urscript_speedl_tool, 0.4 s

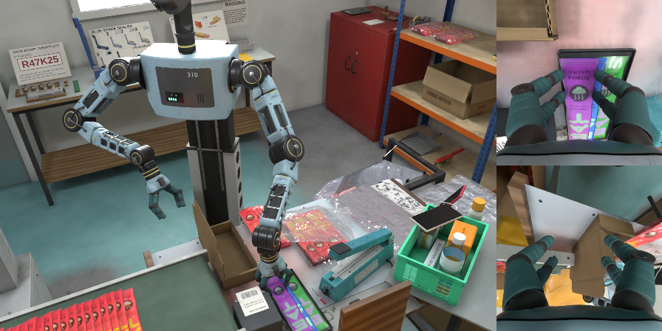R -328 962 1164, 41 82 -40, 71 0 71, 70, tips 19 -43 131, 19 43 131, -19 43 131, -19 -43 131. L 39 1085 914, 12 99 6, 91 -13 39, 41, tips 19 28 131, 19 -28 131, -19 -28 131, -19 28 131. Base. Camera 1114, -3 56 83, 100 5 0

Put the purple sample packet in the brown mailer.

speedl(in_tool([0.000, 0.000, 0.000, 0.00, 0.00, 0.00]), a=5) # right
rq_move(95) # right
set_thumb([0.000, 0.000, 0.000]) # right
set_index([0.000, 0.000, 0.000]) # right
set_middle([0.000, 0.000, 0.000]) # right
set_ring([0.000, 0.000, 0.000]) # right
speedl(in_tool([-0.002, -0.001, 0.004, 0.00, 0.00, 0.00]), a=5) # left
rq_move(179) # left
set_thumb([0.000, -0.011, 0.001]) # left
set_index([0.000, 0.010, 0.000]) # left
set_middle([0.000, 0.010, 0.000]) # left
set_ring([0.000, -0.010, 0.000]) # left
set_base([0.000, 0.000, 0.000])
